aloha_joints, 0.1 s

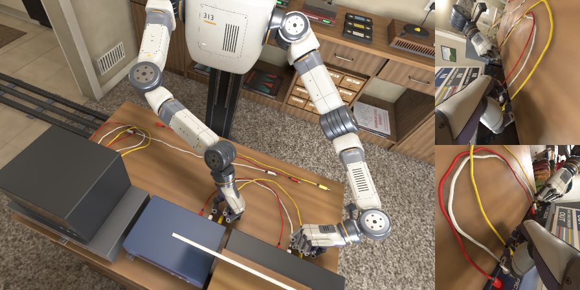R joints 71 -9 -90 56 53 -50 -24, 619 188 827, 51 -24 -83, 7 97 -23, 2, tips 17 35 106, 18 57 108, 6 45 62, -10 43 56, -22 42 51. L joints 47 45 -28 41 105 -80 -130, 639 439 827, 52 -16 -84, 8 99 -14, 2, tips 17 -34 107, 19 -56 108, 6 -45 62, -10 -43 56, -22 -42 51. Torso joints 681. Camera 916 187 1572, -60 -10 -79, -30 95 10
[0.823, 0.784, -0.495, 0.712, 1.836, -1.400, -2.269, 0.02, 0.017, -0.034, 0.107, 0.019, -0.056, 0.108, 0.006, -0.045, 0.062, -0.010, -0.043, 0.056, -0.022, -0.042, 0.051, 1.235, -0.164, -1.578, 0.981, 0.919, -0.867, -0.421, 0.02, 0.017, 0.035, 0.106, 0.018, 0.057, 0.108, 0.006, 0.045, 0.062, -0.010, 0.043, 0.056, -0.022, 0.042, 0.051, 0.681]

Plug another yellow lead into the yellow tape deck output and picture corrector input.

[0.839, 0.774, -0.499, 0.688, 1.828, -1.404, -2.277, 0.00, 0.018, -0.043, 0.103, 0.020, -0.048, 0.104, 0.006, -0.045, 0.062, -0.010, -0.043, 0.056, -0.021, -0.042, 0.051, 1.236, -0.167, -1.576, 0.971, 0.924, -0.863, -0.431, 0.00, 0.018, 0.041, 0.103, 0.019, 0.050, 0.104, 0.007, 0.045, 0.063, -0.010, 0.043, 0.056, -0.021, 0.041, 0.051, 0.681]
